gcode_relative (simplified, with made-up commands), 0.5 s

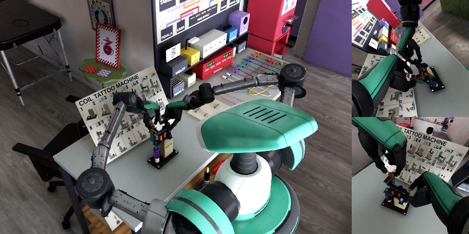R 467 -149 1062, 2 44 -90, 100 4 4, 3, tips 16 33 125, 16 58 126, 7 45 63, -10 43 56, -22 41 51. L 485 -74 1107, 0 -5 -100, -9 99 -5, 10, tips 15 -29 124, 15 -64 125, 6 -44 74, -10 -41 66, -21 -39 59. Base. Camera -223 566 1950, 51 -56 -65, -74 -67 0

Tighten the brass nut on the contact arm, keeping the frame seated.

T1 G91 G1 X0.0 Y0.0 Z0.0 A0.0 B0.0 C0.0 S0.0
T2 G91 G1 X-0.1 Y0.0 Z-4.8 A0.0 B0.0 C0.0 S10.1
T2 M100 (thumb) 0.9 -1.1 0.0
